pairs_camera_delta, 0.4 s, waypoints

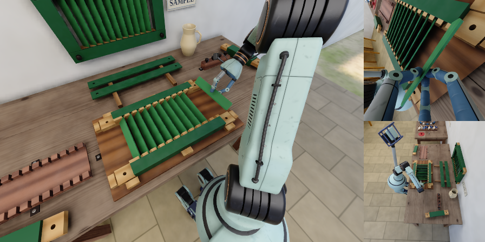R 148 -141 622, -59 73 34, 56 7 83, 4, tips 0 -12 146, 6 6 144, -6 6 144. Base. Head -37 56. Camera 517, 0 -56 -83

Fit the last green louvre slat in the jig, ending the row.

position x=-25 y=+15 z=+3 rotation rx=-3.0 ry=+1.3 rz=+2.1 grip=-4 thumb thumb_x=+0 thumb_y=+12 thumb_z=-6 index index_x=-10 index_y=-8 index_z=-7 middle middle_x=+9 middle_y=-8 middle_z=-6 | base forward=+0 left=+0 turn_left=+0.0 | head pan=+0.1 tilt=+0.0
